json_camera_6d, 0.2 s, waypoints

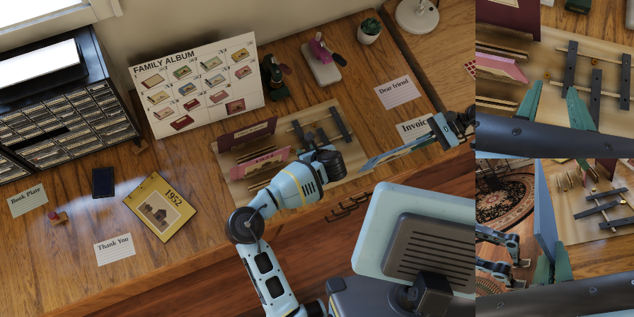R 571 -39 1375, -81 47 34, -38 -88 30, 4. L 225 -27 1397, -21 -24 95, 93 -34 12, 36. Base. Camera 1435, 0 -32 -95
{"right": {"position": [0.571, -0.039, 1.375], "rotation": [-0.441, -0.113, -0.890, -0.379, -0.876, 0.298], "gripper": 0.004}, "left": {"position": [0.225, -0.027, 1.397], "rotation": [-0.291, -0.912, -0.290, 0.934, -0.336, 0.118], "gripper": 0.036}, "base": [0.000, 0.000, 0.000]}

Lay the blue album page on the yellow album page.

{"right": {"position": [0.570, -0.039, 1.375], "rotation": [-0.439, -0.114, -0.891, -0.379, -0.876, 0.298], "gripper": 0.000}, "left": {"position": [0.242, -0.059, 1.435], "rotation": [-0.318, -0.902, -0.294, 0.921, -0.367, 0.129], "gripper": 0.036}, "base": [0.000, 0.000, 0.000]}
